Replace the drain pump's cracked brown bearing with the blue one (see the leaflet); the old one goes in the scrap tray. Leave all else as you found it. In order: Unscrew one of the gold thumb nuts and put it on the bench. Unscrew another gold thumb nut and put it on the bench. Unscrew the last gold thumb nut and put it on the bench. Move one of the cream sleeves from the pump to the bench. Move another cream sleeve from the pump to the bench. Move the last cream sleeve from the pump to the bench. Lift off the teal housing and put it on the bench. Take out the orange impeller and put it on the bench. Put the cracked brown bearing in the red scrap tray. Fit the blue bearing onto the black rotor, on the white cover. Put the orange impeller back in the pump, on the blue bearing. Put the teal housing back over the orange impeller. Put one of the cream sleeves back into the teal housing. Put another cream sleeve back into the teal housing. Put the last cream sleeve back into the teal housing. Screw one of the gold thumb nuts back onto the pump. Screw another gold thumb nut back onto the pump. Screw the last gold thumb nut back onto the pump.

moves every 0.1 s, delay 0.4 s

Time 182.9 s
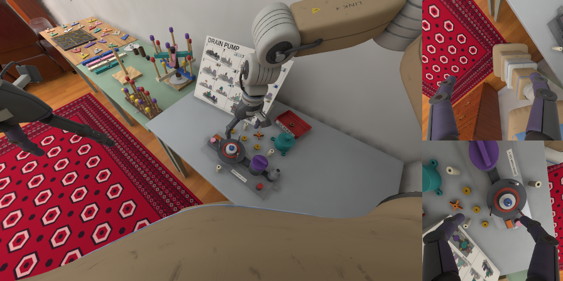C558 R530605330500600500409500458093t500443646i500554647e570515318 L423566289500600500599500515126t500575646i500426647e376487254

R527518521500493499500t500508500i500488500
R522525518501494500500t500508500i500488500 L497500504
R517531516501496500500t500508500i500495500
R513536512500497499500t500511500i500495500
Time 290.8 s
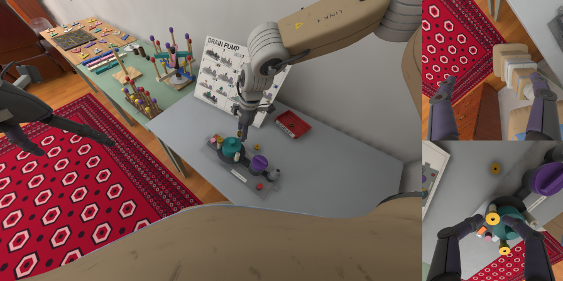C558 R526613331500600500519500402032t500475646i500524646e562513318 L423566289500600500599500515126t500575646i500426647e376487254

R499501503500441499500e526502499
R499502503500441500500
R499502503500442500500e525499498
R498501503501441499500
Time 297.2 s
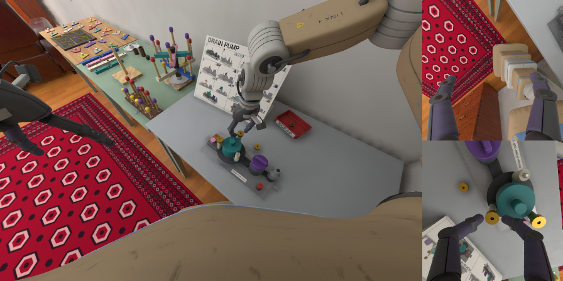C558 R526613331500600500418500443031t500476646i500523647e563515319 L423566289500600500599500515126t500575646i500426647e376487253

R499502503500443499500
R499501503500445500500e527500498
R499501503500445500500
R499502503501444500500
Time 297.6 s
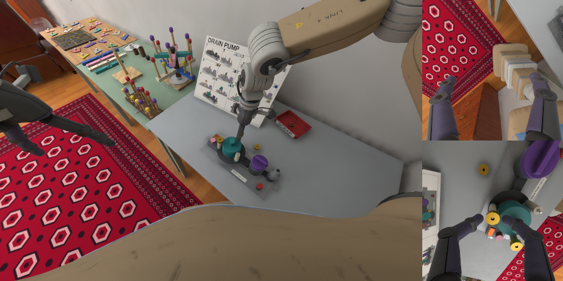C558 R526614331500600500487500401032t500476646i500524647e562513318 L423566289500600500599500515126t500575646i500426647e376487254

R498501503501443499500e525500499
R498501503500444499500
R500502504500445499500e526502499
R499503503500444500500
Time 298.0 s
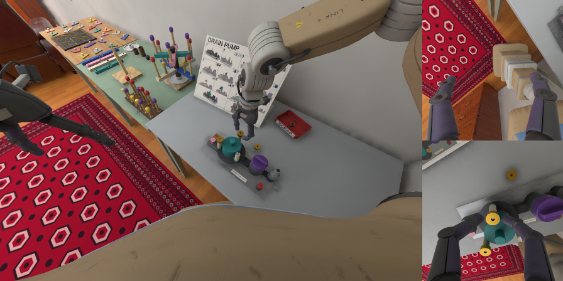C558 R526613331499600500564500423032t500476646i500524647e562512318 L423566289500600500599500515126t500575646i500426647e376487253

R499504503500448500500
R499503503500466500500e524499498
R499502503500488499500
hold
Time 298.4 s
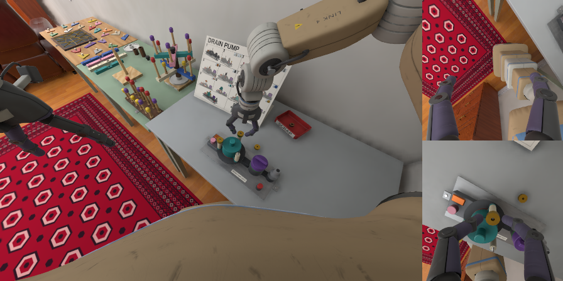C558 R526614331500600500600500495032t500476646i500524647e562514318 L423566289500600500599500515126t500575646i500426647e376487254

hold
R499501503500502500500t500505500i500495500
R499501503500503500500
R499501503500503500500t500505500i500495500
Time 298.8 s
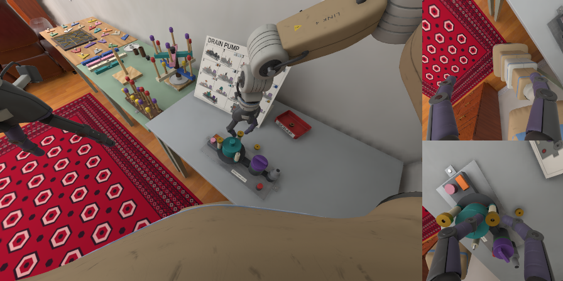C558 R526614331500600500597500526032t500476646i500524647e562514318 L423566289500600500599500515126t500575646i500426647e376487254

R498501503500503500500t500502500i500498500
R498501503500505500500t500504498i500494498
R499501503500510499500t500510496i500486494
R499502503500528499500t500515494i500477490
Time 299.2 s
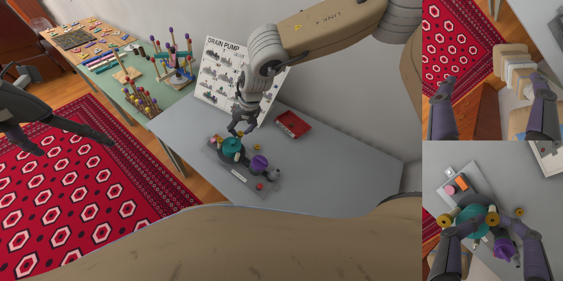C558 R526614331500600500597500523023t500480646i500520647e562514318 L423566289500600500599500515126t500575646i500426647e376487254

R499501503500547500500t500515494
R499501503500556500500t500515494i500478491
R499501503500557500500
R498501503500558500500
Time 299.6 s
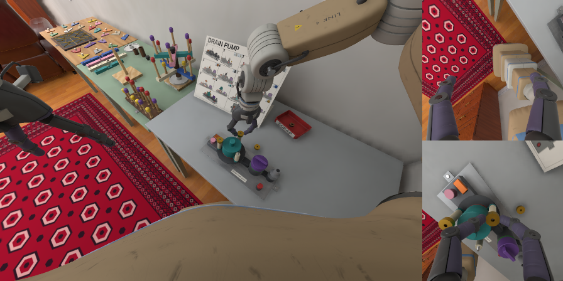C558 R526614331500600500600500501019t500482645i500518646e562515319 L423566289500600500599500515126t500575646i500426647e376487254

R498501503499558500500e527504498
R498501503499559500500
R498501503500559500500
R498501503500558500500
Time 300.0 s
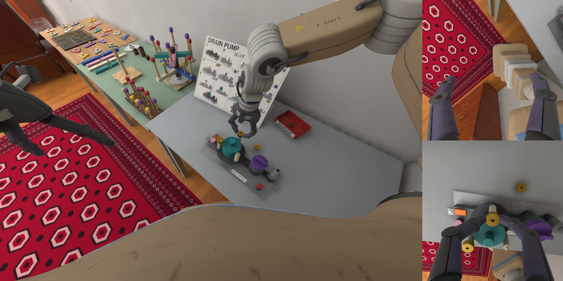C558 R526614331500600500568500427019t500482645i500518646e565519320 L423566289500600500599500515126t500575646i500426647e376487254

R498501503500558500500
R498501503499557500500e525500497
R498501503499557500500e524495496
R498501503500557499500
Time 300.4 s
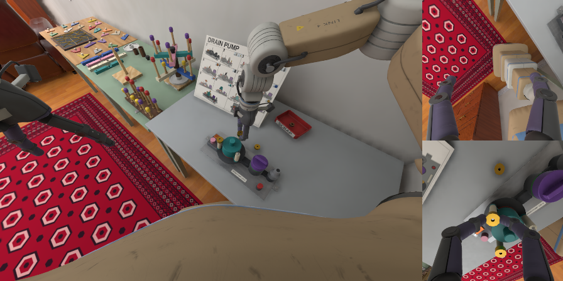C558 R526614331499600500487500401019t500482645i500518646e566522320 L423566289500600500599500515126t500575646i500426647e376487253

R498501503500558500500e525500497
R498501503500559500500
R498501503500558500500e526500497
R499501504500557500500e525495496
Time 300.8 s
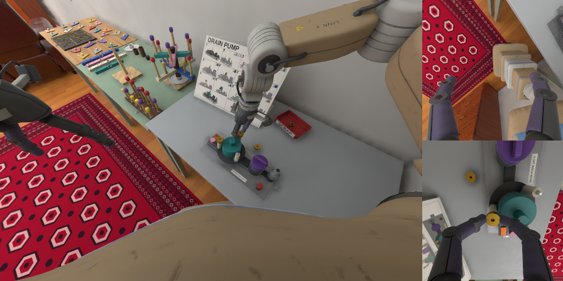C558 R526614331500600500417500445019t500482645i500518646e566523321 L423566289500600500599500515126t500575646i500426647e376487254

R499501503500558500500e526499497
R498501503499559500500
R499502504499554501500e526497496
R499501504500534500500e525494496
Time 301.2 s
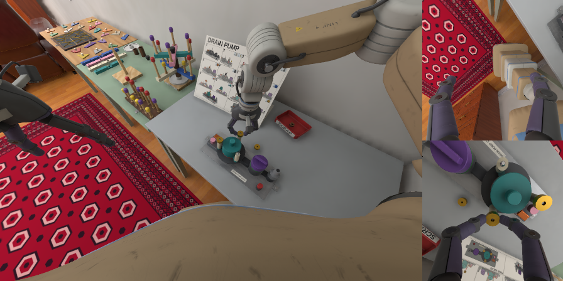C558 R526614331500600500404500527019t500482645i500518646e565522320 L423566289500600500599500515126t500575646i500426647e376487254

R499501503e525498497
R499502503500502500500e526500497
R499501503500501500500
hold
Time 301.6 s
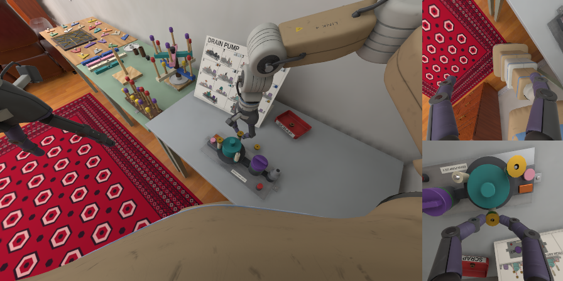C558 R526614331500600500446500584019t500482645i500517646e566522321 L423566289500600500599500515126t500575646i500426647e376487254

hold
R499501503500499499500t500512496i500483494
R499501503500498500500t500504499i500494498
Rt500499500i500501500
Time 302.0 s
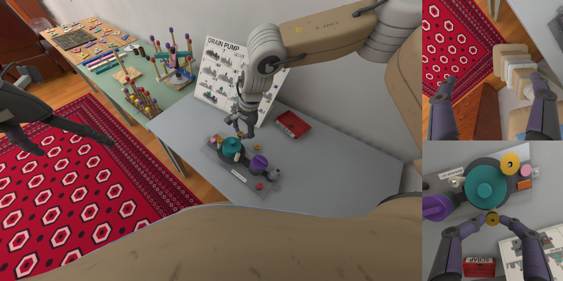C558 R526615331500600500447500585019t500482645i500517646e566522321 L423566289500600500599500515126t500575646i500426647e376487254

R499499503t500497500i500503500
R499491503500498499500t500495500i500505500
R499483503500494499500t500486500i500514500
R503482502500477500500t500488500
R508487502500459500500t500492500i500509500
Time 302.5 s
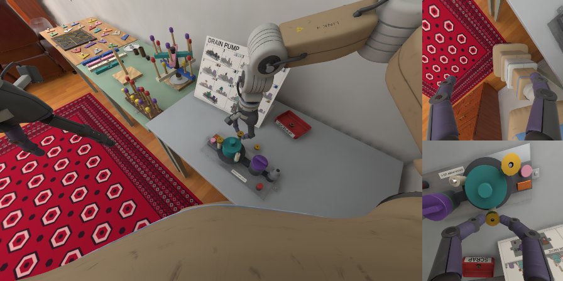C558 R526614331499600500446500584022t500480646i500519646e566522320 L423566289500600500599500515126t500575646i500426647e376487254

R510493502500450499500i500503500e534486490
R510498502500448499500
R509502502499448499500
R510503502500448499500
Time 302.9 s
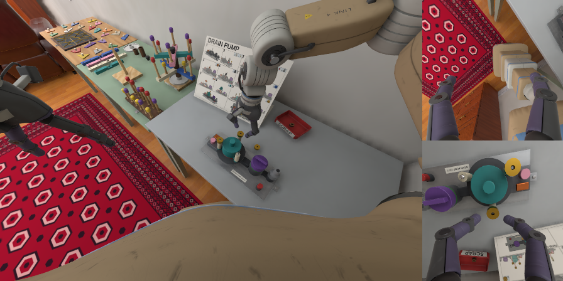C558 R528608331499600500427499569047t500468646i500531647e569517319 L423566289500600500599500515126t500575646i500426647e376487254

R510505502500447499500e534494491
R510506502500447499500e532495491
R511508502500448499500e531499492
R511509502500448499500e532500492
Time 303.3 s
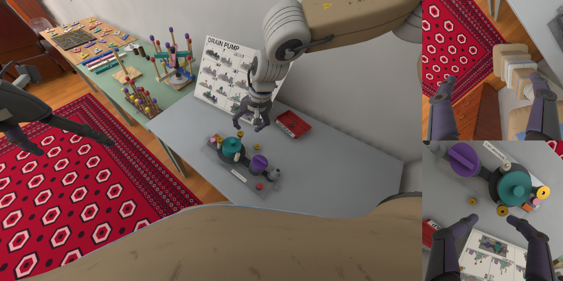C558 R533606331500600500400500498049t500467646i500533647e572513317 L423566289500600500599500515126t500575646i500426647e376487254

R510511502500448500500
R510512502500448500500e535508493
R510515502500448499500e534511494
R511517502500447499500e534517495
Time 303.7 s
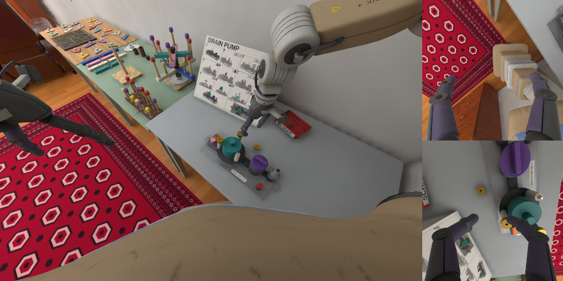C558 R538609331500600500430500428049t500467646i500533647e575512316 L423566289500600500599500515126t500575646i500426647e376487254

R511521502500448499500e534518495
R510525502500449500500e535521494
R509531502500454500500e531525495
R507535502501462500500e529530495
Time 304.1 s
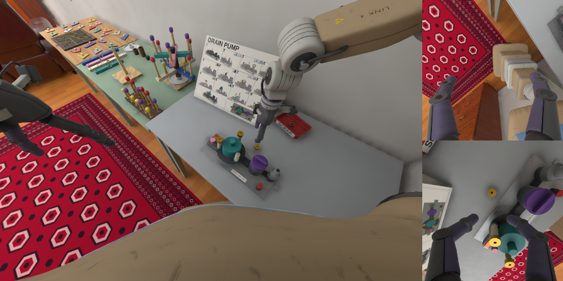C558 R543614330500600500502500400049t500467646i500533647e579516317 L423566289500600500599500515126t500575646i500426647e376487254

R505532502501476500500e528528494
R502524502501489499500e527523493
R499513502
R498505502500499500500
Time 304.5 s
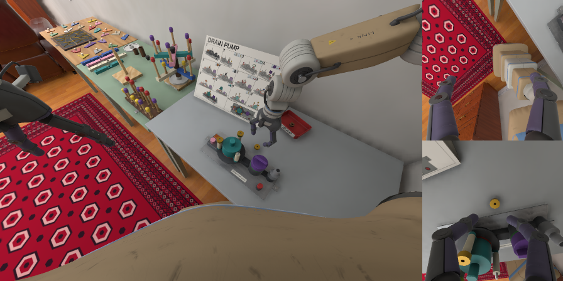C558 R547626330500600499567500426049t500467646i500533647e582527318 L423566289500600500599500515126t500575646i500426647e376487254

hold
hold
R499506502t500505500i500495500
R499510502
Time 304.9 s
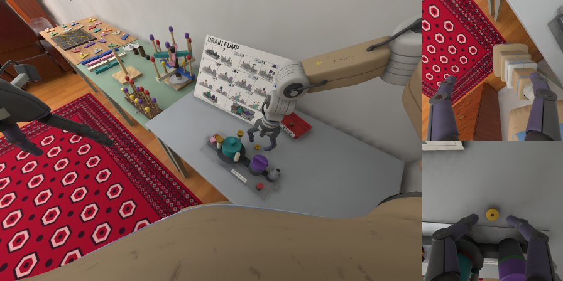C558 R548633330500600500578500438049t500467646i500533647e583532318 L423565289500600500599500515126t500575646i500426647e376487253

R499512502t500505500i500495500
R499511502t500505500i500495500
R499507502t500505500i500495500
R499503502t500505500i500495500
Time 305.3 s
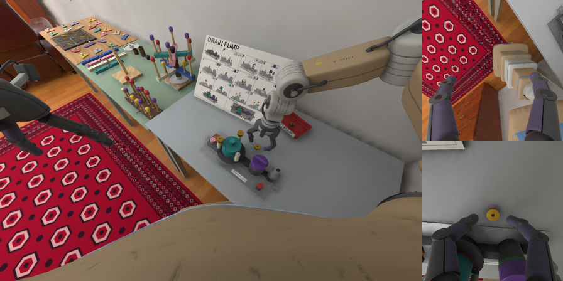C558 R548635330500600500578500438045t500469646i500531647e583533319 L423565289500600500599500515126t500575646i500426647e376487253

Rt500505500i500495500
Rt500505500i500495500
Rt500505500i500495500
Rt500505500i500495500
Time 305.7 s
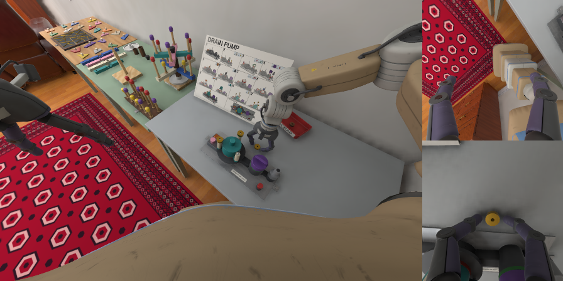C558 R549638330500600500578500438033t500475646i500525647e583535319 L423565289500600500599500515126t500575646i500426647e376487253

Rt500503499i500496499
R499500502t500508497i500487495
R499492502t500514494i500478491
R498480501500499500500t500516493i500476489
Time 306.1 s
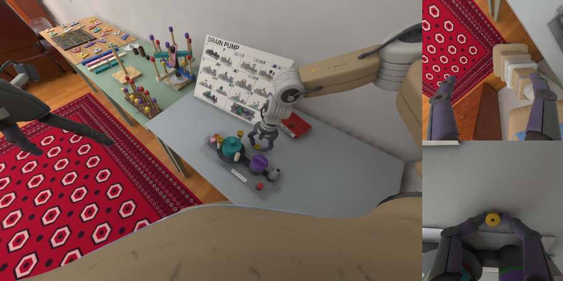C558 R549638330500600500578500438023t500481646i500520647e583535319 L423565289500600500599500515126t500575646i500426647e376487253

R494468499500492500500t500517493i500476490
R490459497499482500500t500514495i500480492
R485457493499469499500t500515494i500478491
R481459489500458499500i500476490e513467488
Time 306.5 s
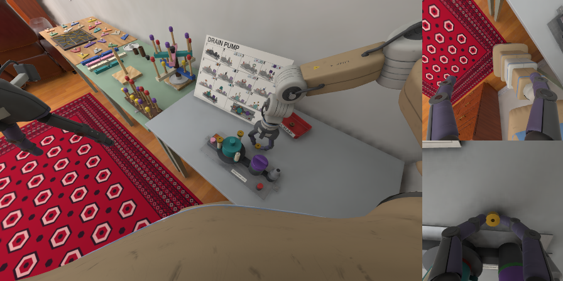C558 R549634330500600500579500438020t500482646i500518646e584532318 L423565289500600500599500515126t500575646i500426647e376487253

R478466488500453499500
R477472487499450499500t500516494i500477490
R477478487499448499500
R477482487499449500500
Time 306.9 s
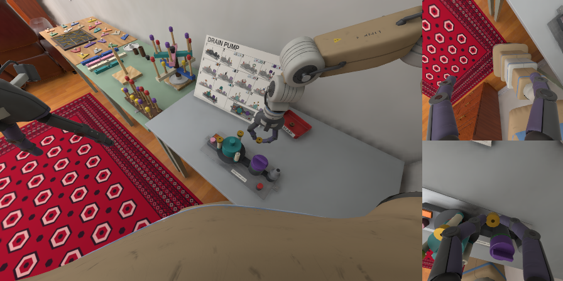C558 R543615326500600501597500477019t500482646i500518646e581519317 L423566289500600500599500515126t500575646i500426647e376487253

R477486487499449500500
R477490487500448500500e506487493
R477494487500449500500e506490495
R478499488500452499500e505494497
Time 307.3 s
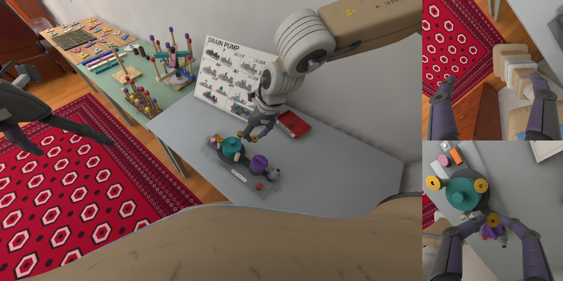C558 R534605319500600500586500551019t500482646i500518646e574510316 L423566289500600500599500515126t500575646i500426647e376487254

R483506492500462500500e508498498
R489510496499475500500e513503500
R494507499499488500500e520505501
Rt500511496i500484494
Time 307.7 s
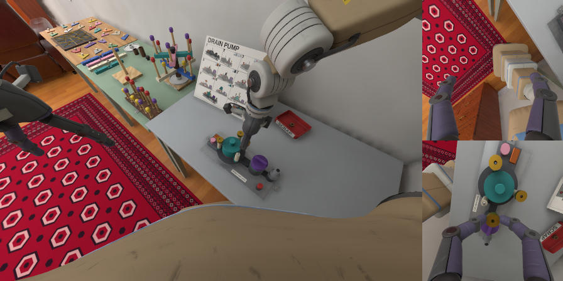C558 R525602312500600501528499596019t500482646i500518646e565506315 L423566289500600500599500515126t500575646i500426647e376487254

Rt500506498i500490497
hold
R498503503500499500500
R498508503500494500500
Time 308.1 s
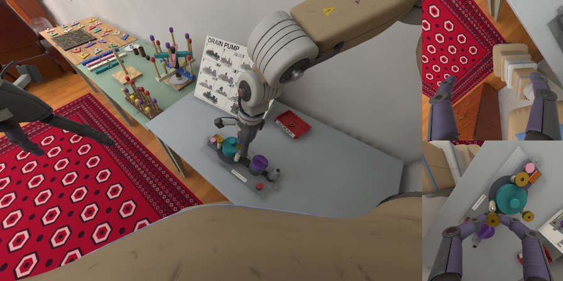C558 R522604310500600500504500600019t500482646i500518646e561507316 L423566289500600500599500515126t500575646i500426647e376487254

R498513503500489499500
R498514502500486499500
R498515502500487499500
R498513503500492500500
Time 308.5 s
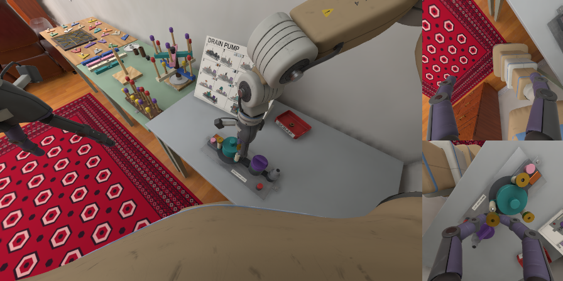C558 R522606310499600500500500600021t500481646i500519646e561508316 L423566289500600500599500515126t500575646i500426647e376487254

R498510503
R498509503
R499508502
R499506502
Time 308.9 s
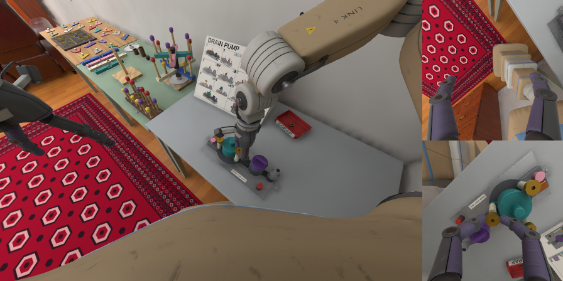C558 R522611310500600500483500599021t500481646i500519646e559512318 L423566289500600500599500515126t500575646i500426647e376487254

hold
Rt500509497i500486496
Rt500511496i500484494
R499503503500501499500t500513495i500480492
